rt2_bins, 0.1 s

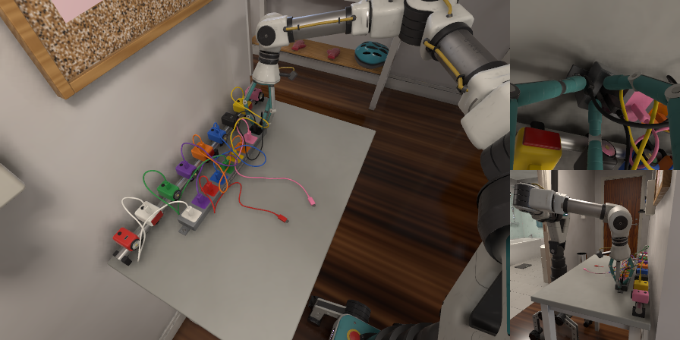R 620 -418 36, 0 30 -95, 1 95 30, 22, tips 0 -17 199, 15 9 200, -15 9 199. Base. Camera 277 201 681, 32 -53 -79, -88 -47 -4

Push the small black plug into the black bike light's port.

0 128 128 128 128 128 128 245 128 128 128 128 128 128 128 128 128 128 128 128
